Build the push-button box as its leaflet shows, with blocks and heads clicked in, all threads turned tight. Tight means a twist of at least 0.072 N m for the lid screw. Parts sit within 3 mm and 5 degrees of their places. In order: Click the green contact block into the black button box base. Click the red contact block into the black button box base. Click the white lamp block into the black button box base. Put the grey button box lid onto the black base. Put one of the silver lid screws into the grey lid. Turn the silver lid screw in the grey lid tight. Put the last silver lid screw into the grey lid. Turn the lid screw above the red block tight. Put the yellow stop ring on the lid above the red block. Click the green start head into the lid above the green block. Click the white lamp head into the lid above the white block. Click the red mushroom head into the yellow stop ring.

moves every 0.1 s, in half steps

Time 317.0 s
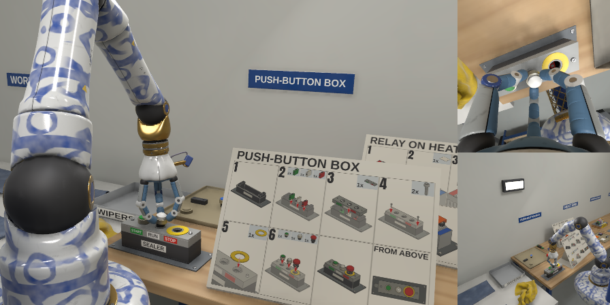C514 R462594482507600495524493403027t500480645i518510645m480512646e437476430

Rt500490500i509505500m492504500
Rt500491501i510505501
Ri506503501m496502501
Ri502501501
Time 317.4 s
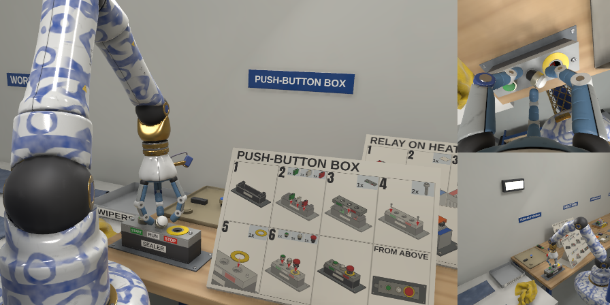C514 R462594482507600495524493403045t500470646i527515646m474516646e437476430

hold
Ri499500500
hold
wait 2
R498504498505500508500
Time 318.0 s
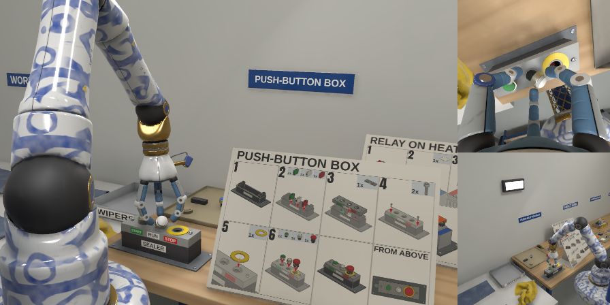C514 R462594482507600495524494403045t500470646i526515647m474515647e437476430

R496508498509500515500
R498508498
hold
R498500500500500502500
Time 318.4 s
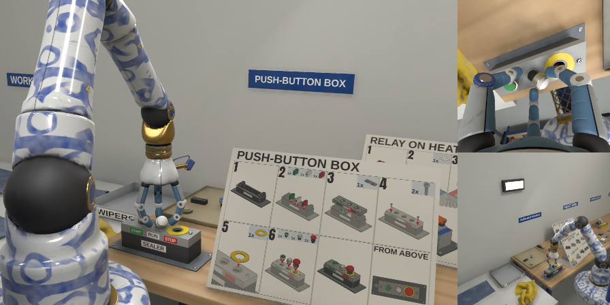C514 R461596482501600499524499403044t500470646i526515647m474515647e440476429

hold
hold
Rt500502500i498498500m503498500
Rt500504500i496497500m505497500
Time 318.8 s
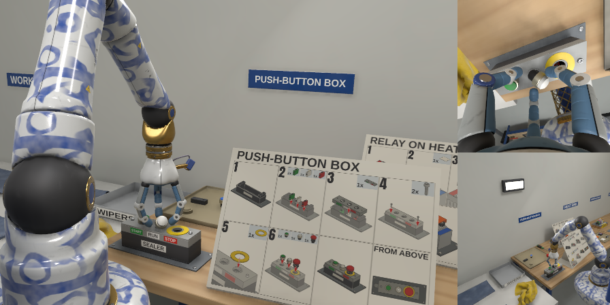C514 R461596482500600499524499403044t500471646i526515647m474515647e441475429

hold
Rt500504501i495498500m505497500
Rt500504501i500501500m505497500
Rt500505500i501501500m505497500
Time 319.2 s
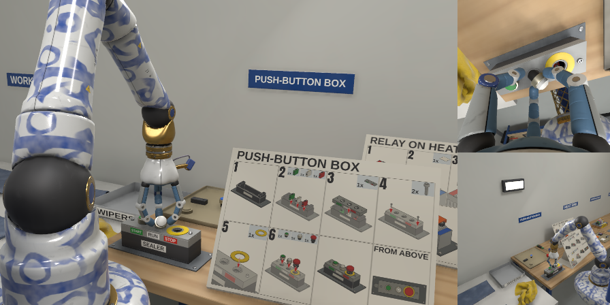C514 R461596482500600499524499403034t500476647i523513647m480512647e441475429

Rt500506500m501500500
Rt500506499m500500499
Rt500505500
Rt500505500
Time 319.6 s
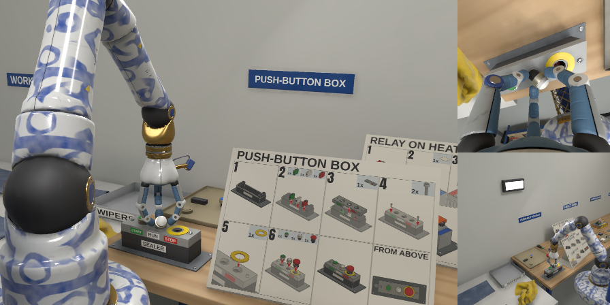C514 R461596482500600499524499403030t500483646i524514647m480512647e441475429

Rt500505500
Rt500505500
Rt500501500i499499500
Rt500505497i491495497m507496497
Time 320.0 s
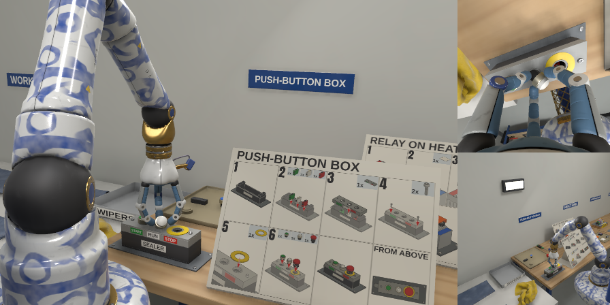C514 R461596483500600499524499403027t500486647i524514647m480512647e441475429

hold
Rt500506497m508495497
Ri491496497m509496497
Rt500505498i490495496m510496496
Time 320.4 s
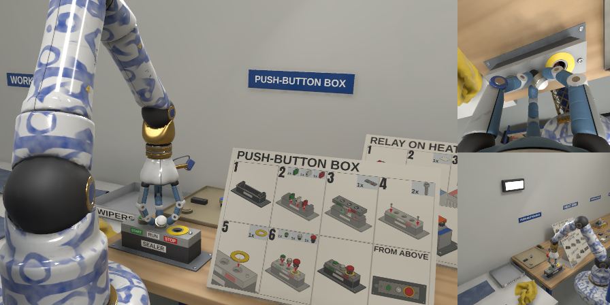C514 R461596482500600499524499403022t500489645i522512646m481509646e441475429

Ri489495496m512496496
R500502500t500506498i488495495m513496495
R500506500t500506497i487494494m514495494
R500514498t500507496i485494493m515495493
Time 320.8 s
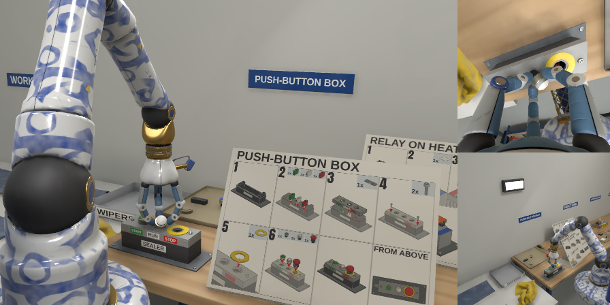C514 R461596483500600499524499403020t500490645i522511646m482509646e441476429

R500518498t500507496i484493493m516494492
R500524498t500508496m517494492
R500528498t500510495i483492493m516492492
R500534498t500510495i482491492m517491492
